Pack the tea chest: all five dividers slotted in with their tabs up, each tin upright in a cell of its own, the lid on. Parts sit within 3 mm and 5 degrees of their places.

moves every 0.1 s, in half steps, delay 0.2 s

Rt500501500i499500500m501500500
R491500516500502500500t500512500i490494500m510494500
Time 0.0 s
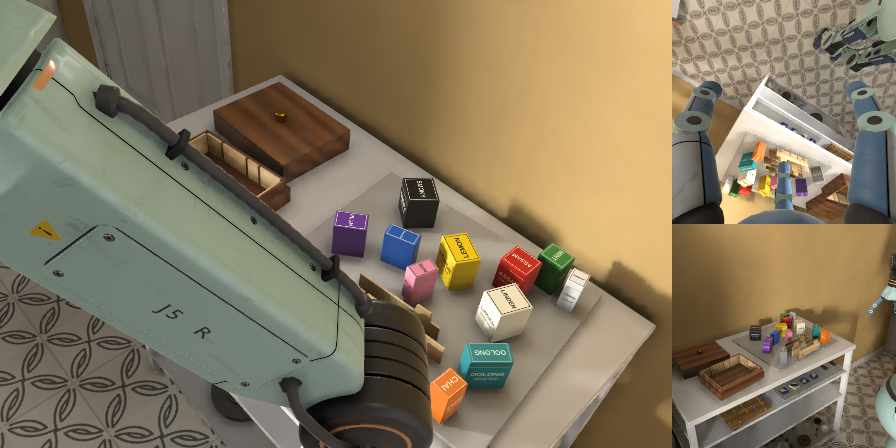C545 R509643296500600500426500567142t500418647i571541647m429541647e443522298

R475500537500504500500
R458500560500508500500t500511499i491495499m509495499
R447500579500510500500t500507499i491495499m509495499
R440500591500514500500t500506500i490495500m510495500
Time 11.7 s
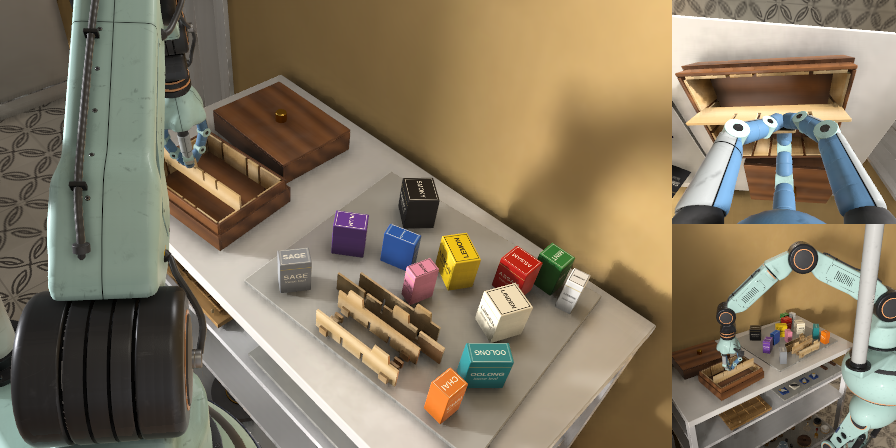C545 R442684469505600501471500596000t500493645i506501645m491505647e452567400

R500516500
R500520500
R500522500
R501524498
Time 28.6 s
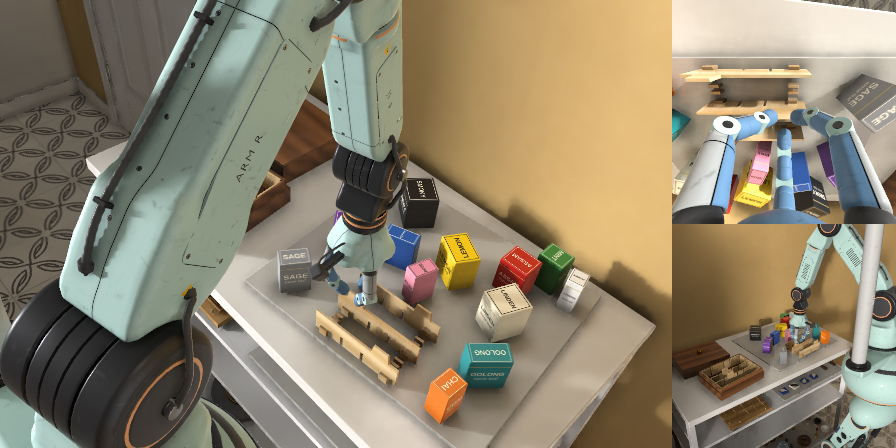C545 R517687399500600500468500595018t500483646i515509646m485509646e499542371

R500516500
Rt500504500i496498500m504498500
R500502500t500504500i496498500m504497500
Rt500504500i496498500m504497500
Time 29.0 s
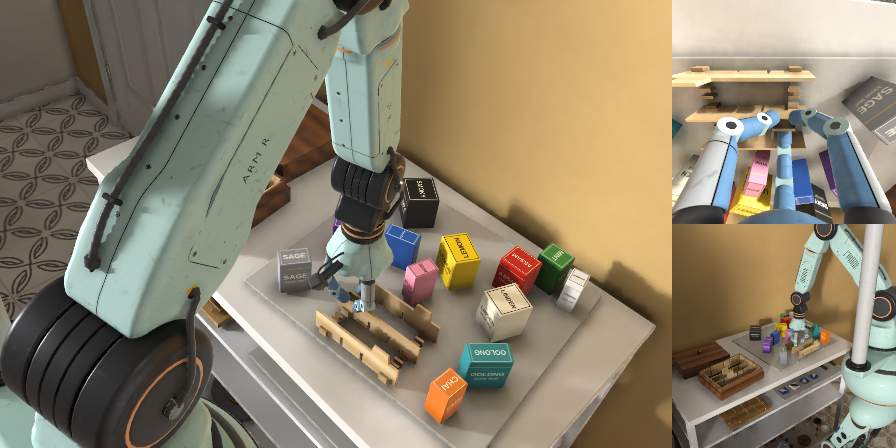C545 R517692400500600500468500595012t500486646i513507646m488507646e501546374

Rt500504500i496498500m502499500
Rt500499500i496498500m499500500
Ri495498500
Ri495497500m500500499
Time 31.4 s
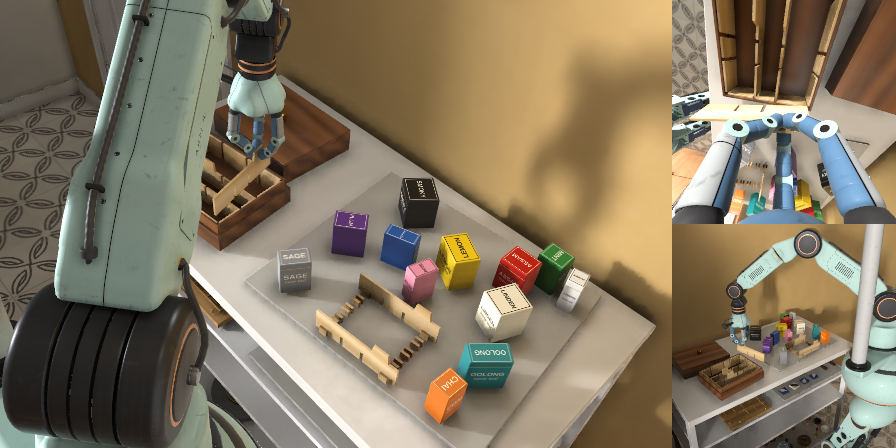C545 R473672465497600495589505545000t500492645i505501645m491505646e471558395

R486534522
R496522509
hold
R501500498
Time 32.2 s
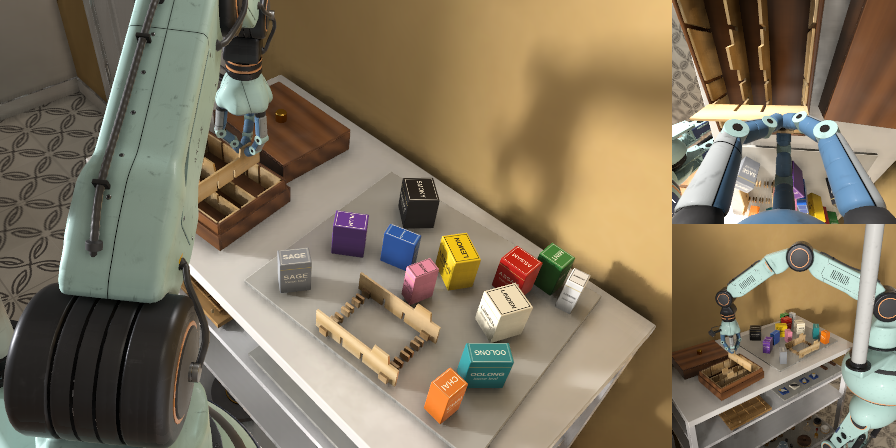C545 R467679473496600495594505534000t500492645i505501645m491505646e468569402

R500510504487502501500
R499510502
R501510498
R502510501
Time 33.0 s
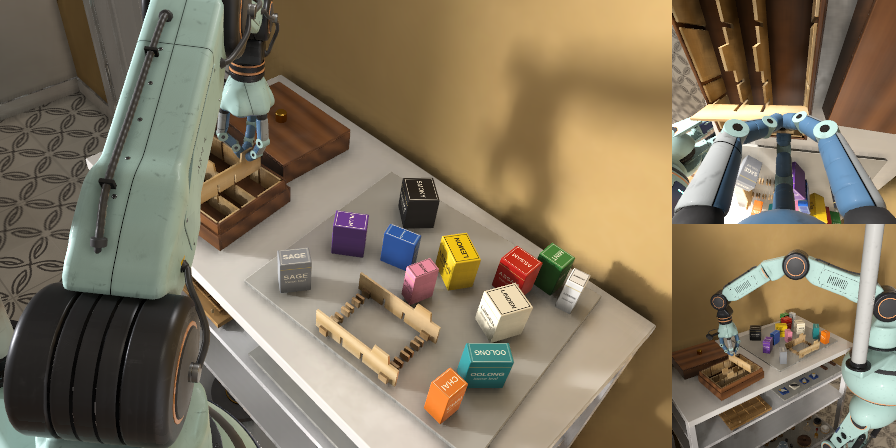C545 R468682474496599487594508532000t500492645i505501645m491505646e468577405

R498502499504500495500
R499502497504500495500
R497504497503500497500
R497506497503500497500
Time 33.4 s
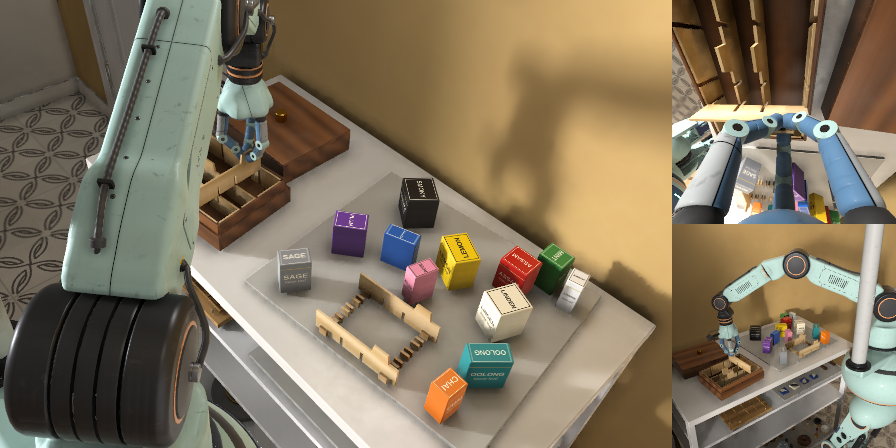C545 R468683473498599490594505533000t500492645i505501645m491505646e467576405

hold
hold
hold
R500508500
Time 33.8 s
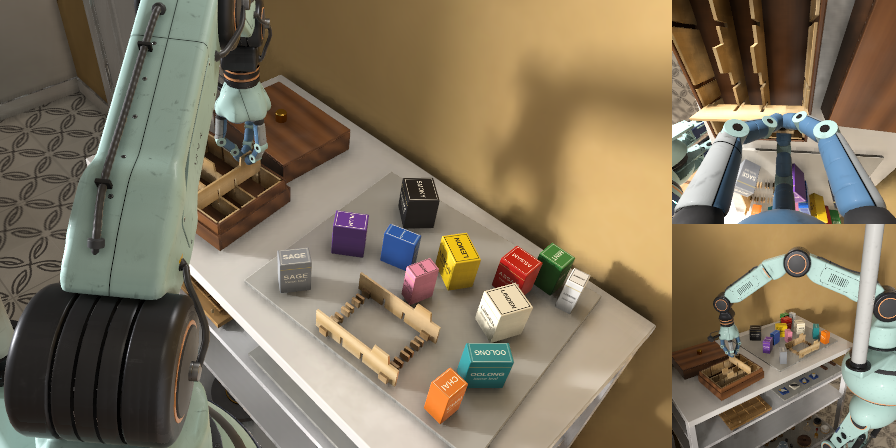C545 R467684473500600492594503533000t500492645i505501645m491505646e467574404

R500514500
R500514500
R500512500
R500512500
R500512500
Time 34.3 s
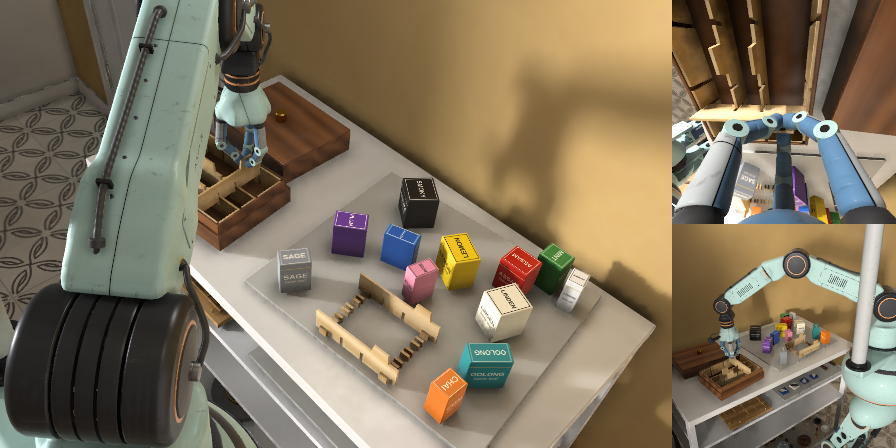C545 R467686473500600491594503533000t500492645i505501645m491505646e467576405

R500512500
R500514500
R500516500
R500516500
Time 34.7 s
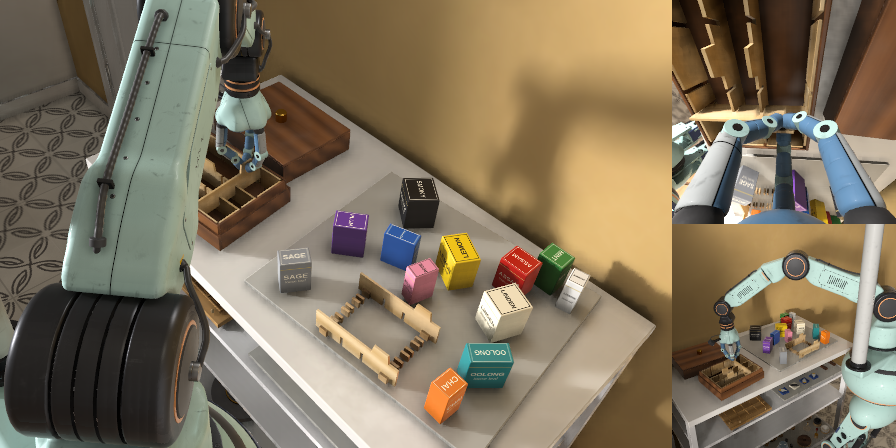C545 R467688473500600492594503533000t500492645i505501645m491505646e467577405

R500514500
R500510500
R500506500
hold
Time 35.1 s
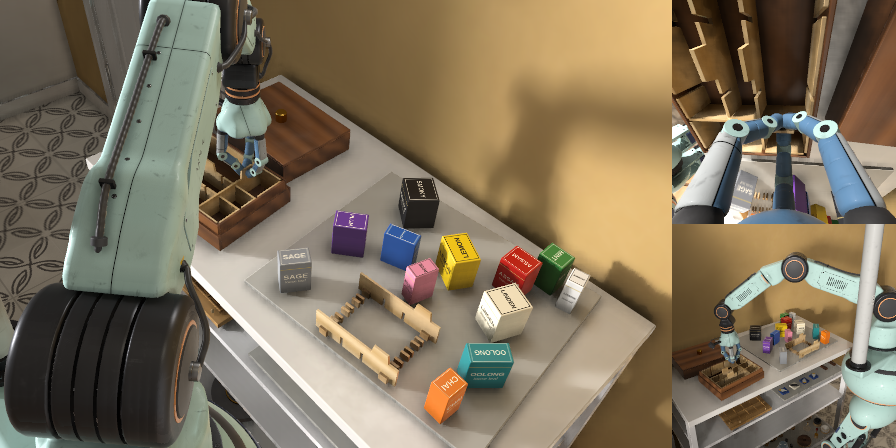C545 R467692473500600491594503533000t500492645i505501645m491505646e467580406

hold
Rt500514492i482491487m520489487
Rt500505497i493497496m507496496
Rt500499500i501500500m499500500
Rt500497500i503501500m497501500
Rt500495500i504502500m496502500
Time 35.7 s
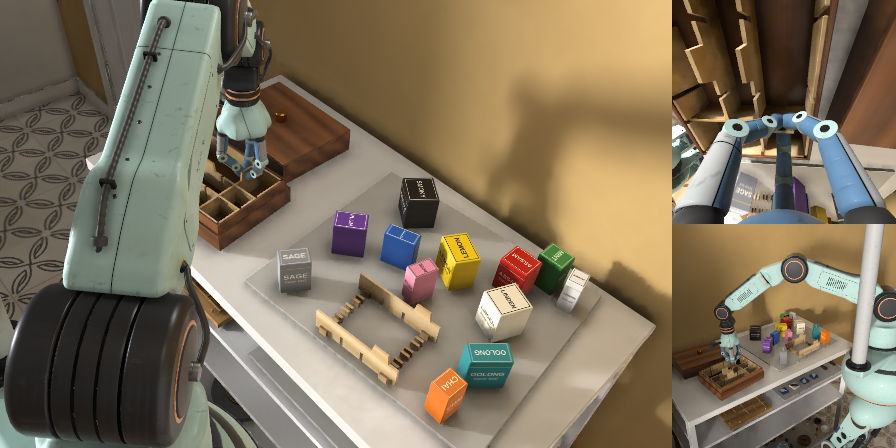C545 R467693473500600492594503533000t500492645i506502645m491505646e467580406

Rt500494500i507505500m495503499
Rt500495501i507506501m496503500
Rt500496501m498501500
hold
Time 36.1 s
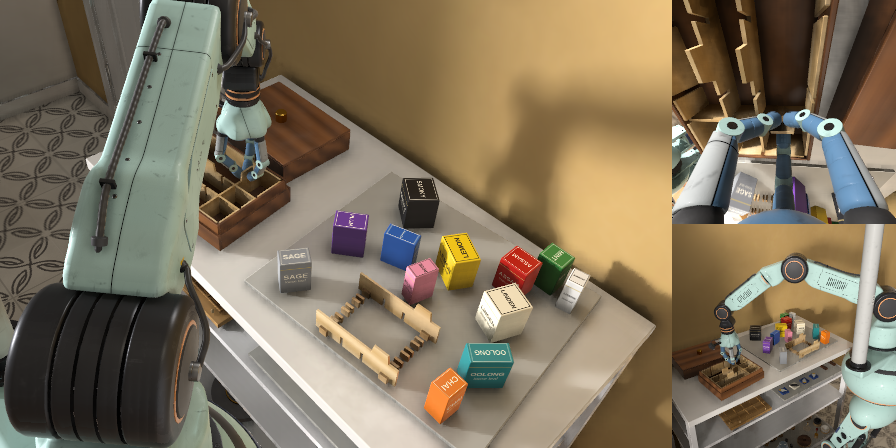C545 R467693473500600492594503533010t500487645i510504645m487507646e467580406

hold
R500472500
R504448495500498500500
R525442474502490501500
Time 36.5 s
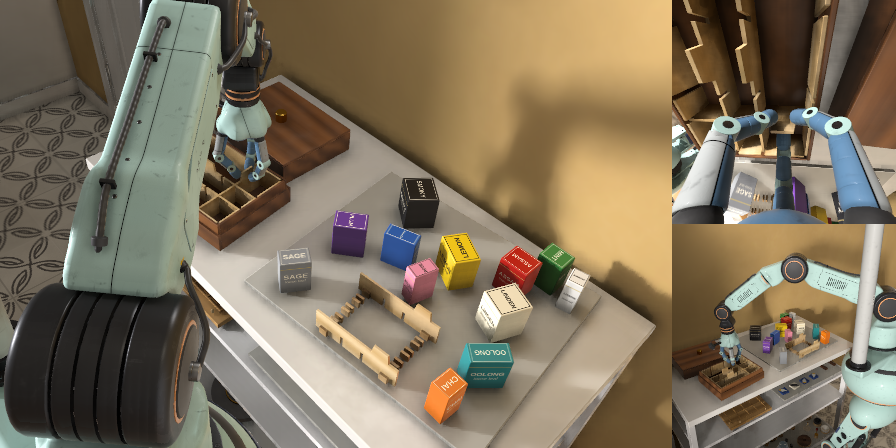C545 R467693473500600492594503533018t500483646i515508646m484509646e467580406

R547454449499480502500
R566472431499470502500
R574490422499462502500
R580498415499456502500
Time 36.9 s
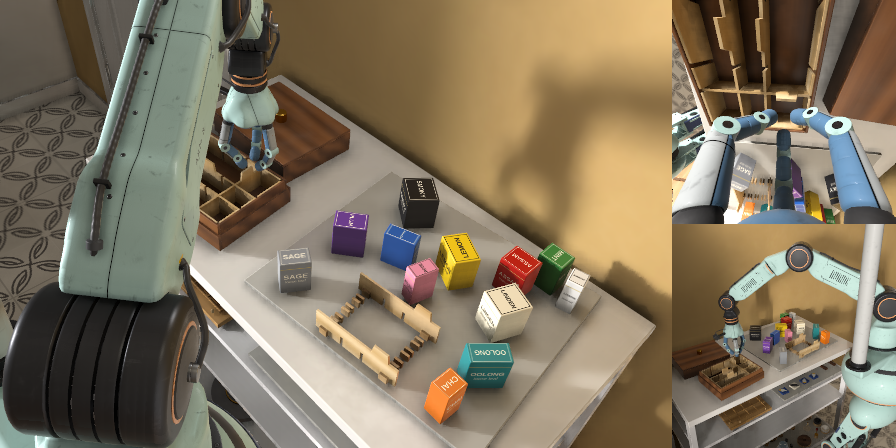C545 R473682467500600492592504540019t500483646i515508646m484508646e470568401

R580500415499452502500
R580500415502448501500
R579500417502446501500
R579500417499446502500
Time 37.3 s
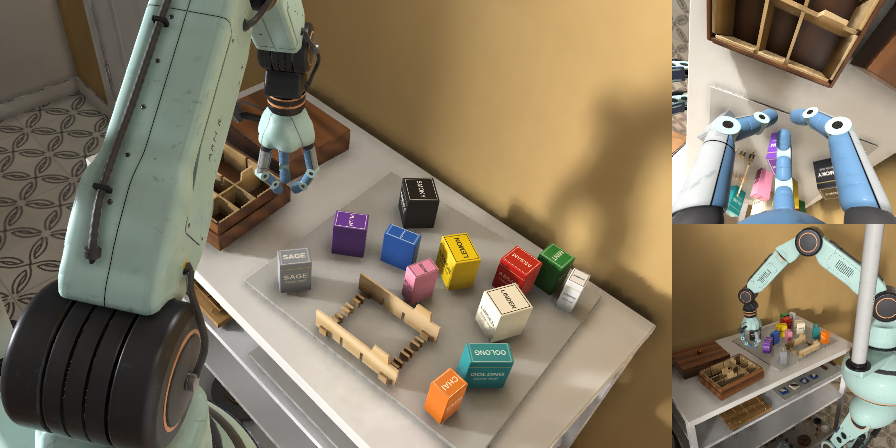C545 R490680450500600493574505567019t500483646i515508646m484508646e479556392

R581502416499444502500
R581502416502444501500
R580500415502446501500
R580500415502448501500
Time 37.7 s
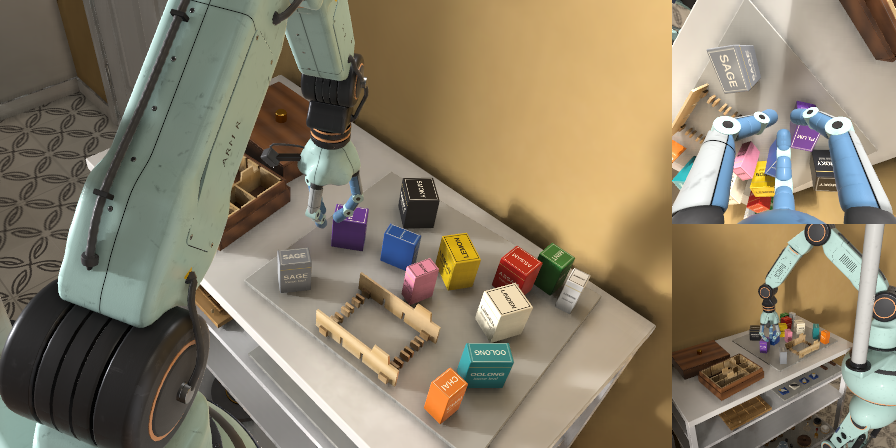C545 R507680431501600495540505591019t500483646i515508646m484508646e489548383

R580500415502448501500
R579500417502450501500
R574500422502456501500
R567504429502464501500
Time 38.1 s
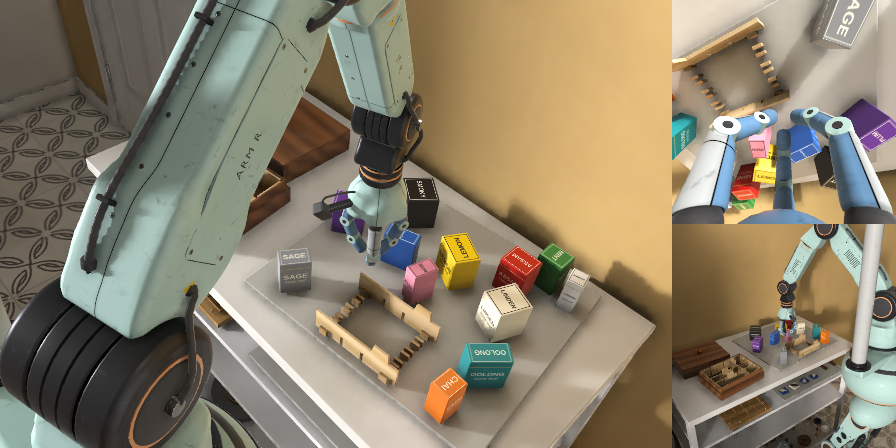C545 R525680413501600498501502600019t500483646i515508646m484508646e499544373

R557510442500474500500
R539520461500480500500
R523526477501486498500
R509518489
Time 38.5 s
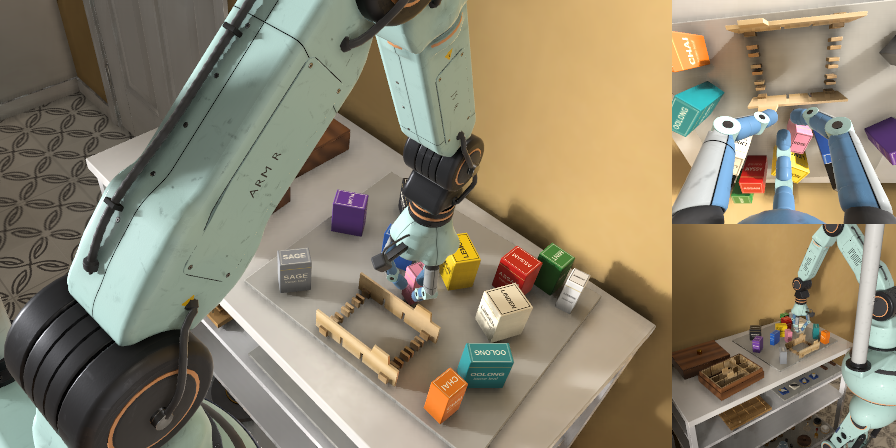C545 R540681397500600500474500597019t500483646i515508646m484508646e509543365

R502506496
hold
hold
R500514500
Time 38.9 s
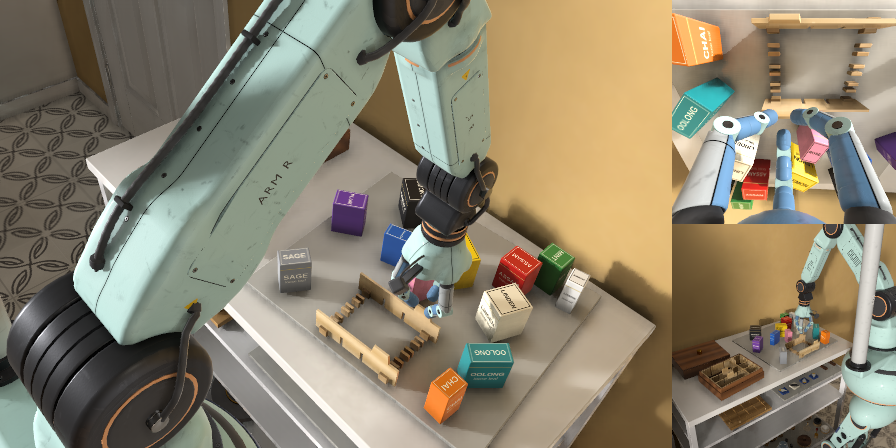C545 R543685394500600500468500595019t500483646i515508646m484508646e512545364

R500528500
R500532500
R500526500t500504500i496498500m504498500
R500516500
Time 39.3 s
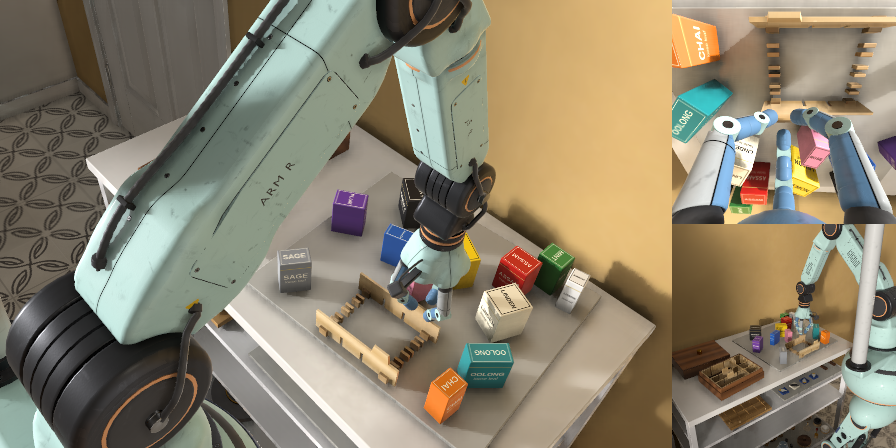C545 R543688394500600500468500595019t500483646i515508646m484508646e513547366

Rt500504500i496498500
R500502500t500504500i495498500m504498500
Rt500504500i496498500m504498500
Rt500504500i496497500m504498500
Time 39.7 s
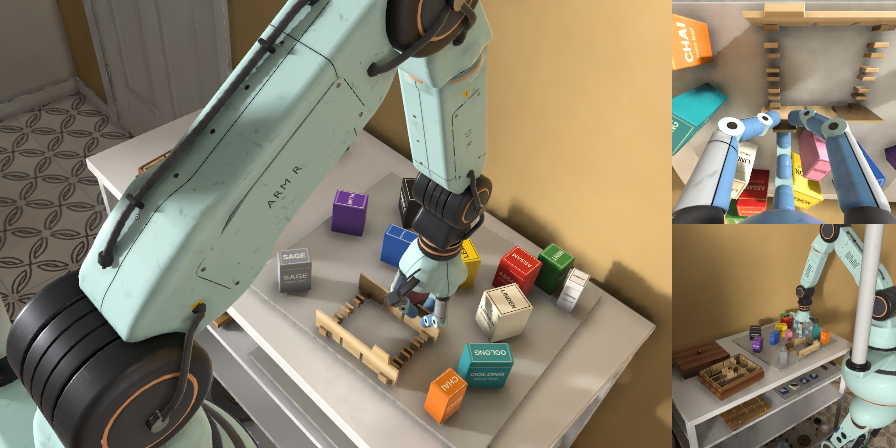C545 R543692394500600500468500595011t500487646i512507647m488507646e515550367

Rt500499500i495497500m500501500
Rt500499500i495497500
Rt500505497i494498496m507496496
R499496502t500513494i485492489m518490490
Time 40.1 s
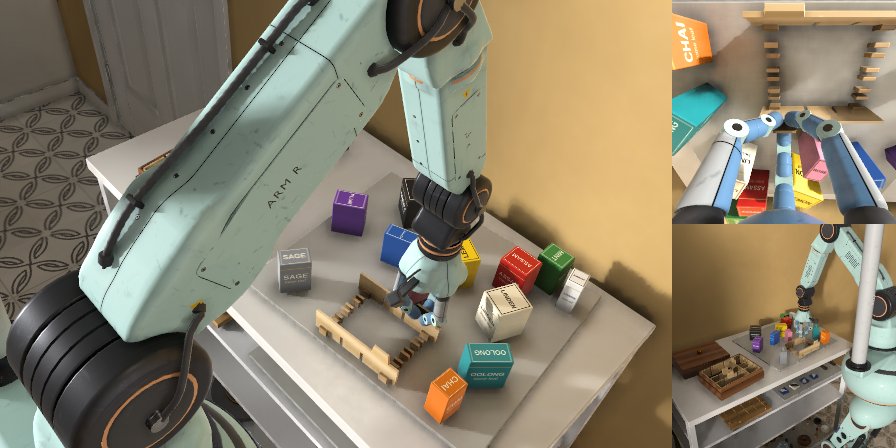C545 R543692394500600500468500595005t500490647i508504647m489506647e515550367

R499476502t500520489i477488481m526485482
R497454503500498500500t500520488i476487480m527485480
R490432509500494500500
R478422521499490502500
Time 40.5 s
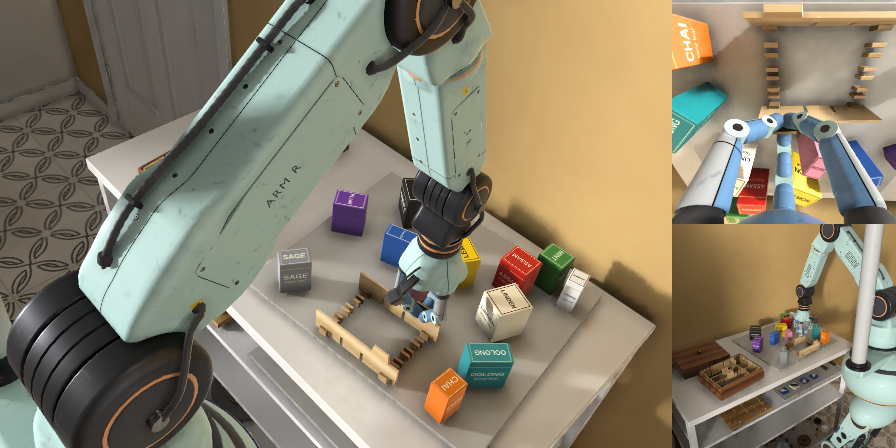C545 R542690394500600500468500595000t500493645i506502646m491506646e514549367

R455434546499478502500
R435452567497468501500
R423476579497460501500
R419492584499456502500
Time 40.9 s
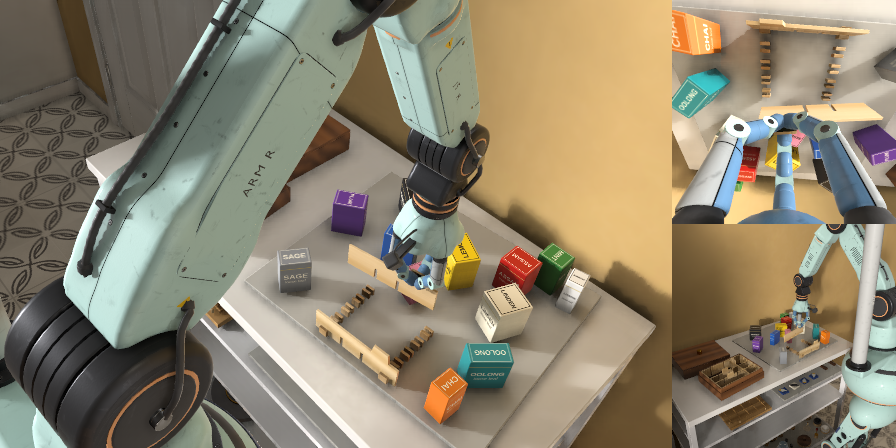C545 R537675400500600500459500591000t500493645i505502645m491506646e504539363

R420500585498452504500
R420500585498450504500
R419502584501448503500
R419502584501446503500
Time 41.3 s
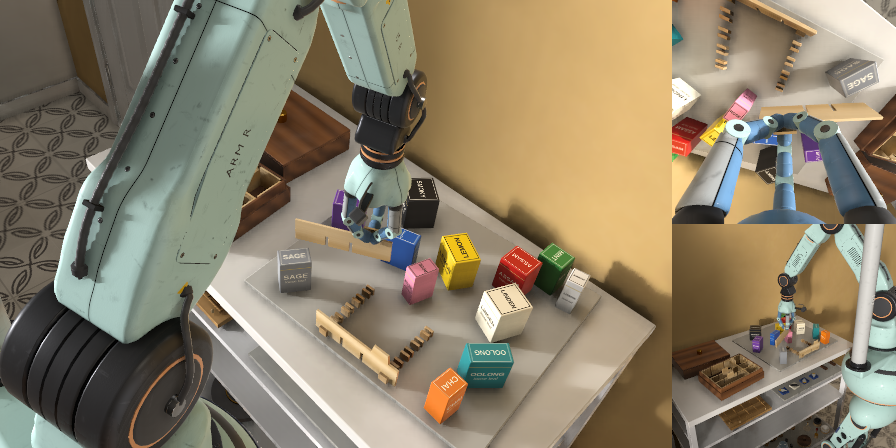C545 R520672418500600498432501573000t500493645i505502645m491506646e494540371

R419500584500446504500
R418500586500446504500
R418500586500446504500
R418500586500446504500
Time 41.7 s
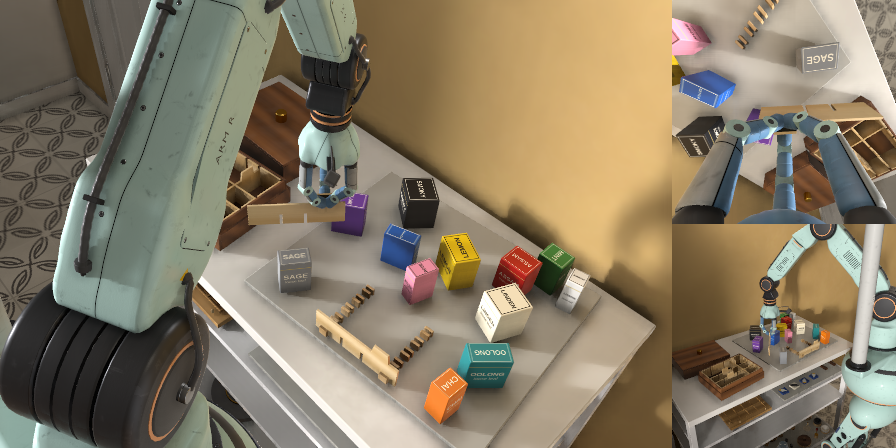C545 R502672436499600497409500540000t500493645i506502645m491506646e485544381

R418500586501450503500
R420500585501454503500
R420500585500456504500
R422502581502460505500
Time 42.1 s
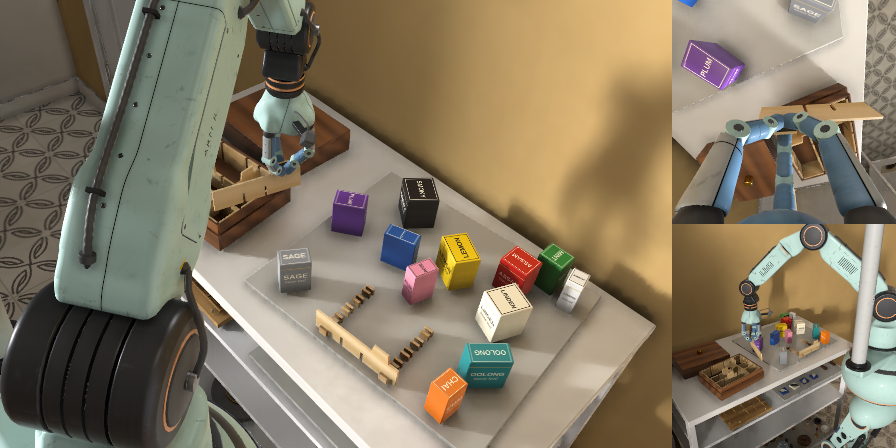C545 R484672455498600496400498502000t500493645i506502645m491506646e476553391

R431508570503468503500
R446518557502476501500
R466530537502486501500
R482534520
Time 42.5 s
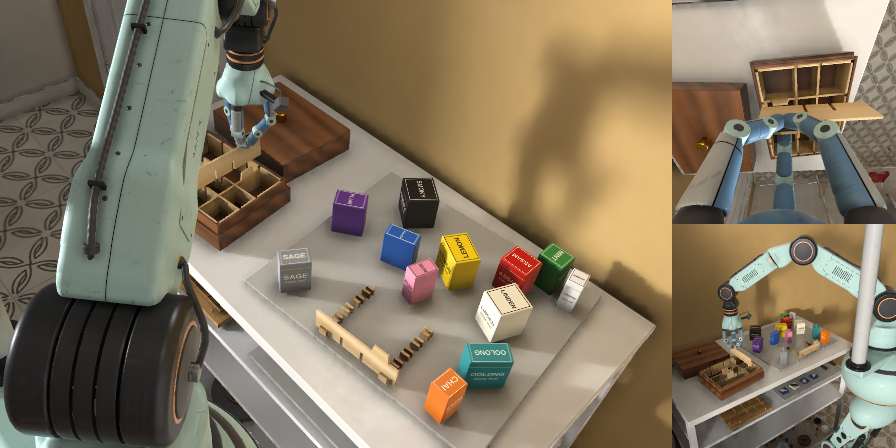C545 R467673472497600495404495472000t500493645i506502645m491506646e468565400

R494522508
hold
hold
hold
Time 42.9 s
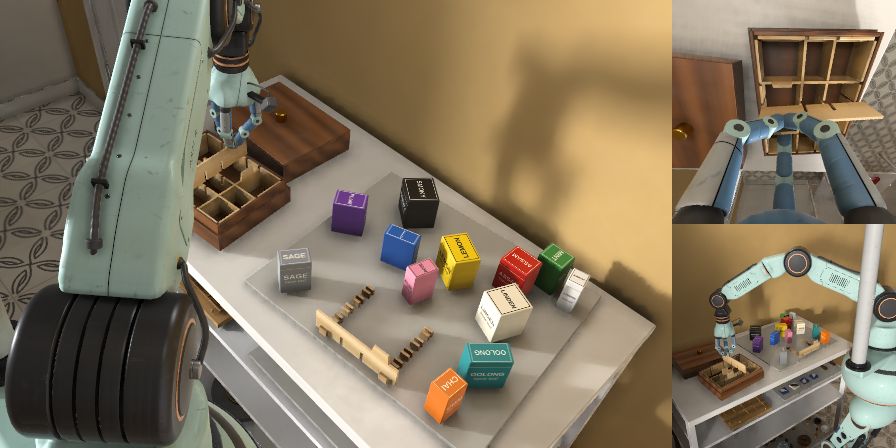C545 R462679477497600495406495466000t500493645i506502645m491506646e465574404

R503504499499504506500
R504510500499508513500
R504512502500506509500
R502510501
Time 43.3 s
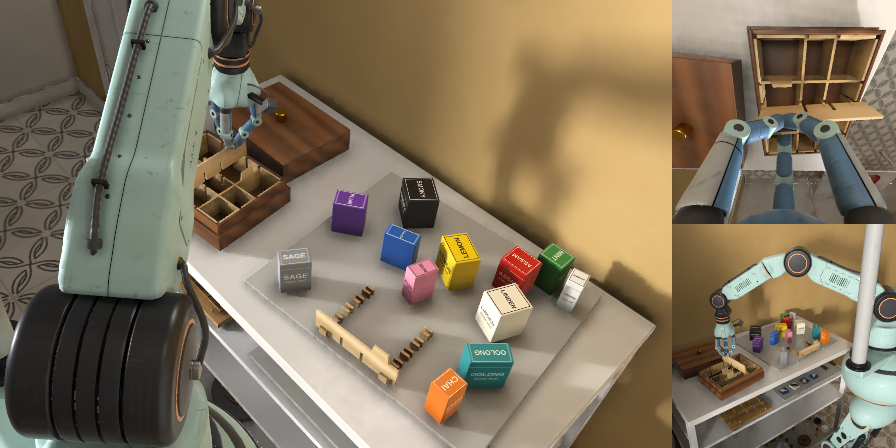C545 R462679477495600495406494467000t500493645i506502645m491506646e465574404

R500510500
R500510500
R502508501
R503506503
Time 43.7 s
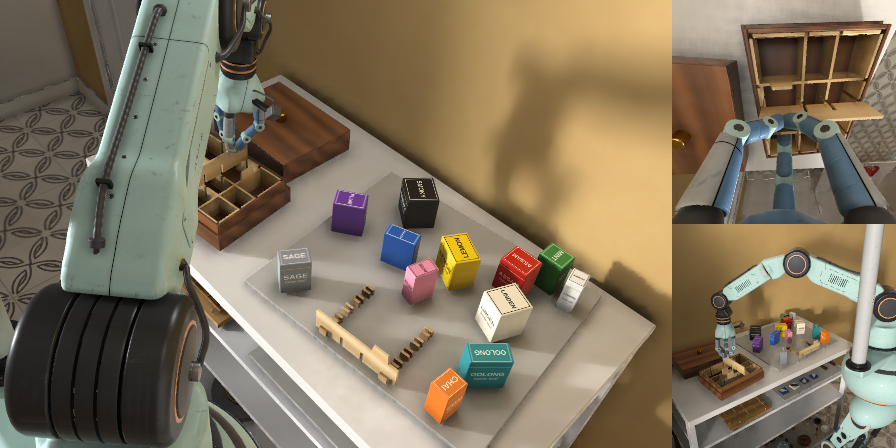C545 R462681477491599495405490470000t500493645i506502645m491506646e467575404

R501504503
R500502500503500497500
R499502497
R497502497506500496500
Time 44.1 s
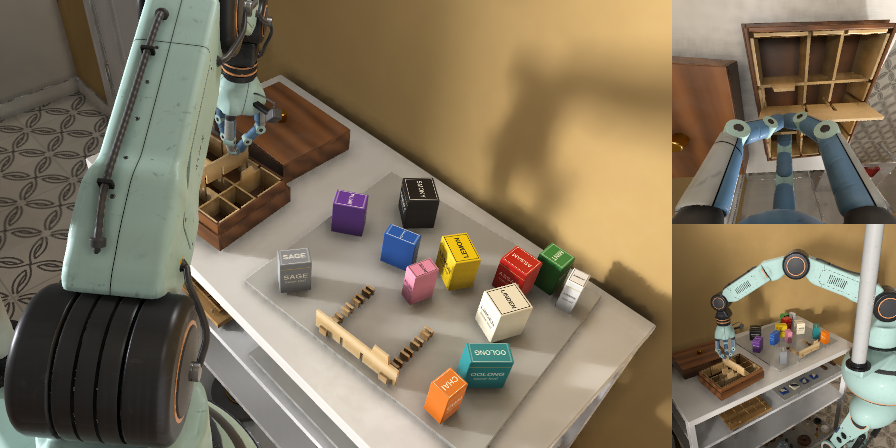C545 R463683478491599495405490470000t500493645i506502645m491506646e467577405

R497506497
R497506497503500497500
hold
hold
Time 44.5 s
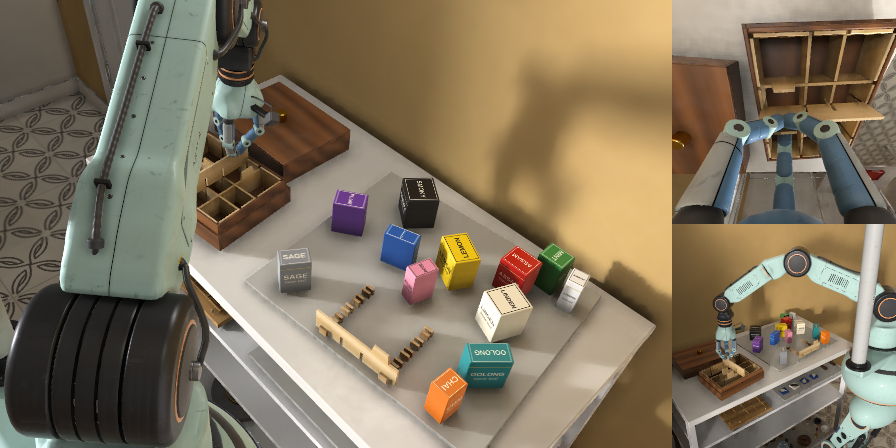C545 R462684477493600499405493469000t500493645i506502645m491506646e466574404

R500500500
hold
R500502500
R500508500
R500512500501500498500
R500514500
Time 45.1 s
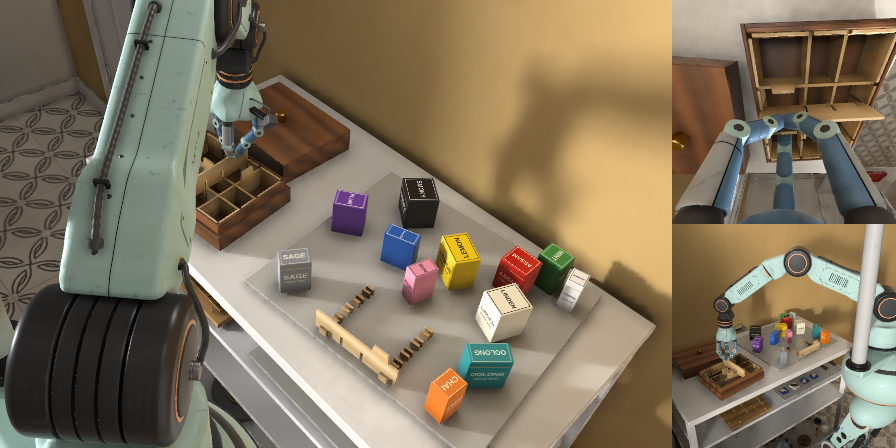C545 R462684477494600500405494469000t500493645i506502645m491506646e466574404

R500514500
R500512500
R500510500
R500512500
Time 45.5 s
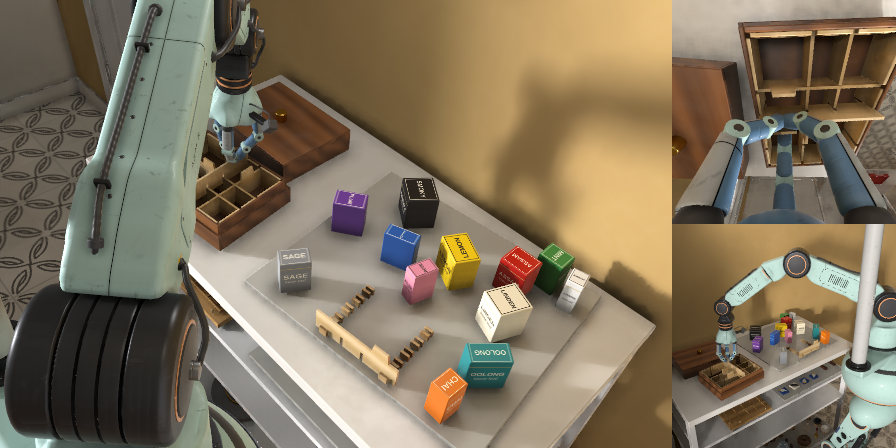C545 R462687477495600500405495469000t500493645i506502645m491506646e466575404

R500514500
R500516500
R500516500
R500514500
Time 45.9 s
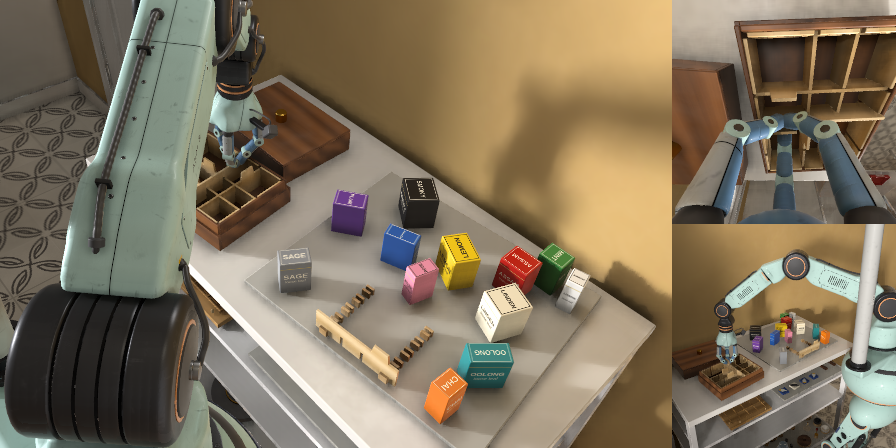C545 R462690477495600500405495469000t500493645i506502645m491506646e466577405

R500512500
hold
hold
Rt500514492i482490486m520488486
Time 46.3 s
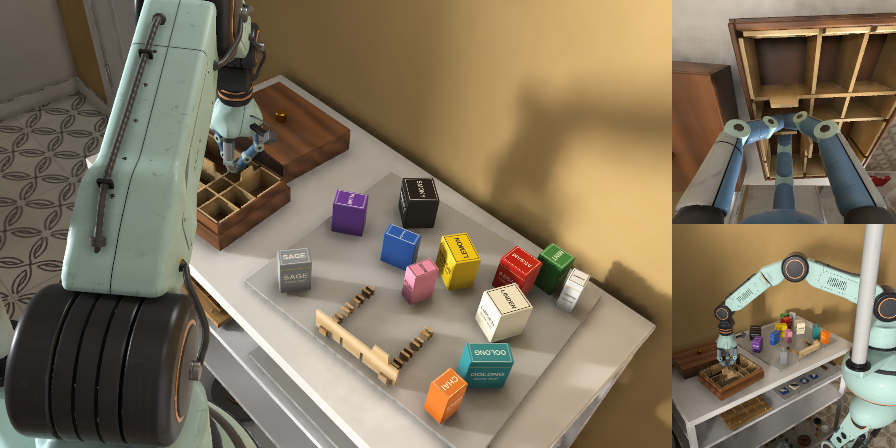C545 R462693477495600500405495469000t500493645i506502645m491506646e466579406

Rt500505497i493496496m507496496
Rt500499500i501500500m499500500
Rt500497500i503502500m497501500
Rt500495500i504503500m496502500
Rt500493500i507505500m494503499
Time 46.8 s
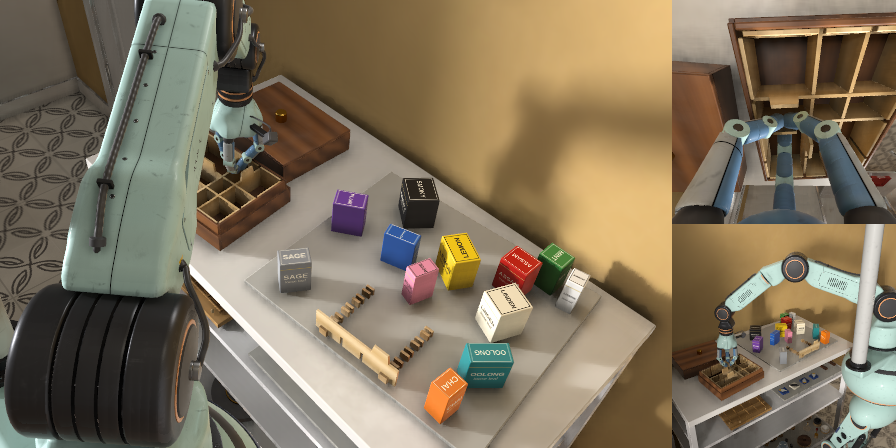C545 R462693477495600500405495469002t500492645i506502646m490507647e466579406

Rt500493501i507505501m495503500
Rm498501500
hold
Rm501499500
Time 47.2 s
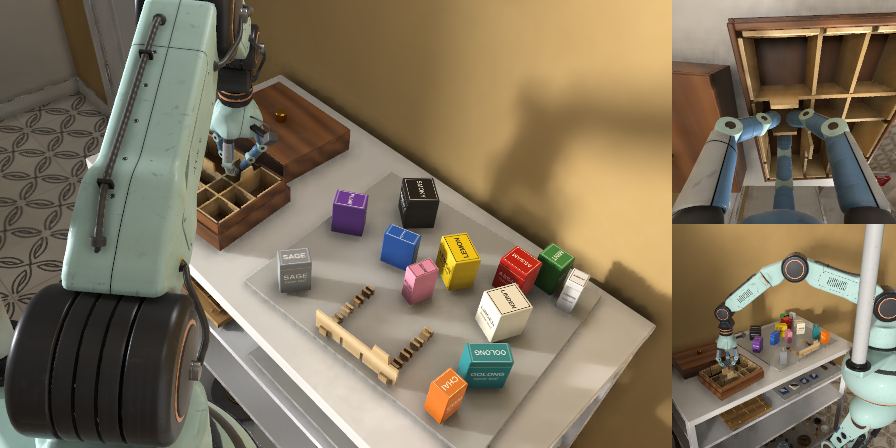C545 R462693477495600500405495469015t500485646i512507646m485509646e466579406

hold
hold
R501472498
R503446493500506500500
R518440471500528500500
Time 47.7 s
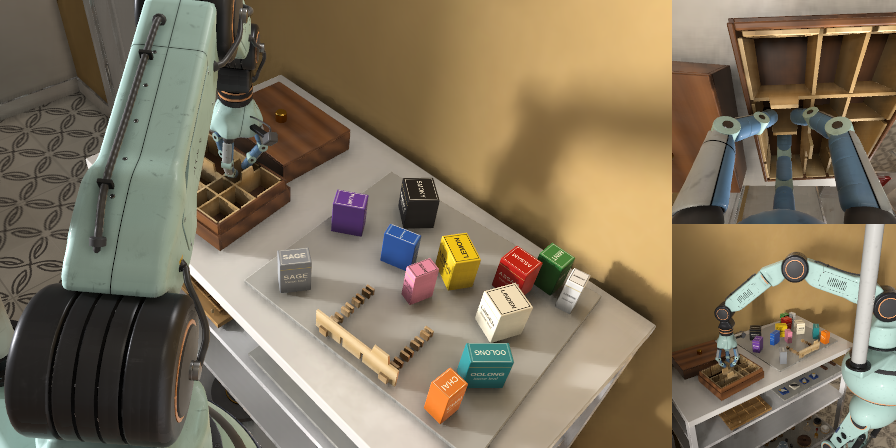C545 R462693477495600500405495469019t500483646i515508647m485509646e466579406

R533452447500552500500
R543472434499566502500
R544490432499572502500
R543498434500576500500
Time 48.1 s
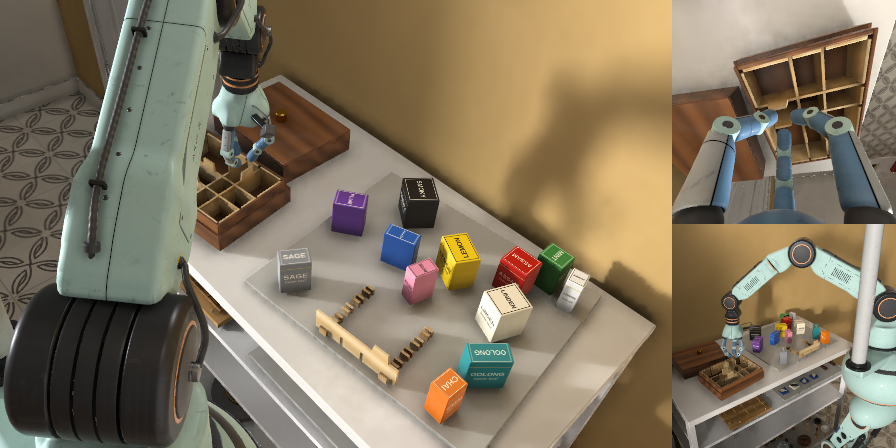C545 R467681469495600502400495496019t500483646i515508647m485509646e468566400

R539500437500576500500
R536500439499576502500
R536500444499576502500
R535500446500576500500
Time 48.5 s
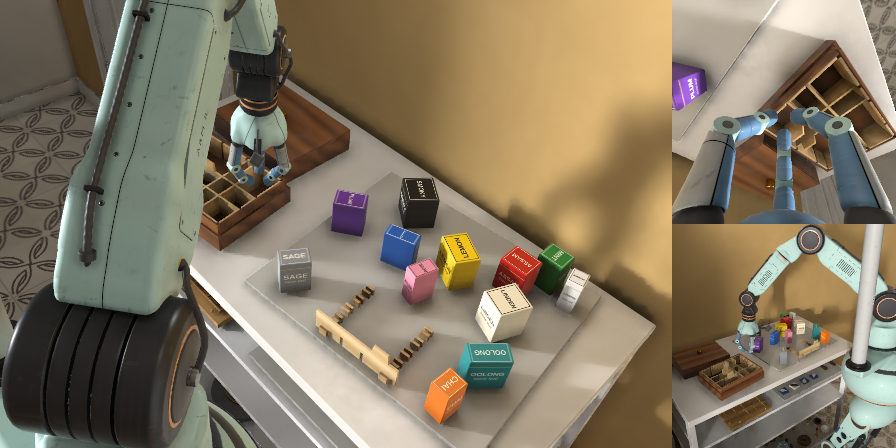C545 R476680455497600505414494551019t500483646i515508647m485509646e473554393

R535502446500576500500
R532502448499576502500
R531500450499576502500
R531500450499576502500
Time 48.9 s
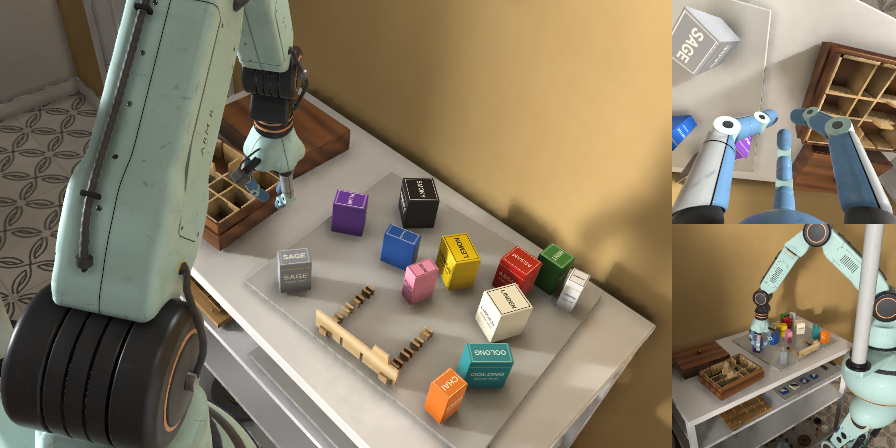C545 R484680443499600507456493590019t500483646i515508647m485509646e477548387

R531500450501576503500
R531500450501578503500
R531500450499576502500
R531500450499576502500
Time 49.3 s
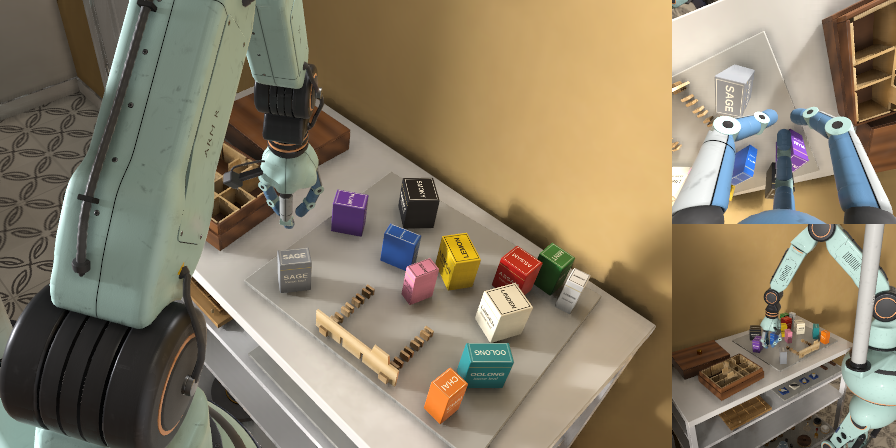C545 R491680432502600507512493599019t500483646i515508647m485509646e480544382

R530500452499576502500
R531500450499578502500
R531500450501578503500
R531500450501576503500
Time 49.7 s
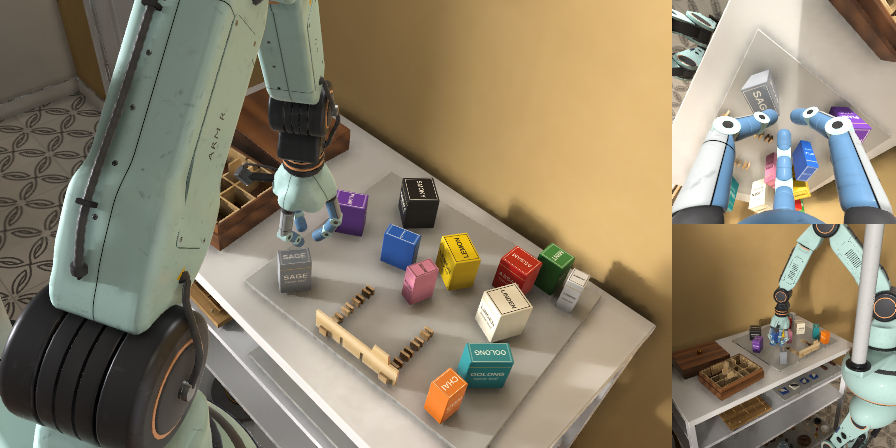C545 R498680421504600505565493576019t500483646i515508647m485509646e484541378

R531502450499576502500
R533500451499576502500
R534500449501576503500
R534500447501576503500
